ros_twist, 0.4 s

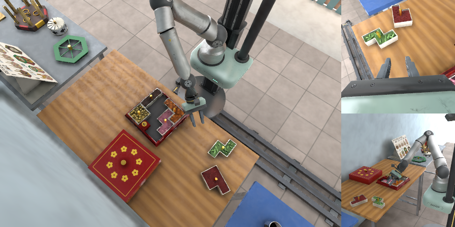R 450 212 110, 34 63 -69, 88 -47 0, 36. Base. Camera 835 353 1141, -30 -25 -92, -65 76 0

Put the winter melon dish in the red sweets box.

twist: {linear: {x: -0.004, y: 0.228, z: -0.025}, angular: {x: 0.04, y: -0.01, z: 0.05}}
gripper: {position: 0.036}
cmd_vel: {linear: {x: 0.000, y: 0.000}, angular: {z: 0.000}}
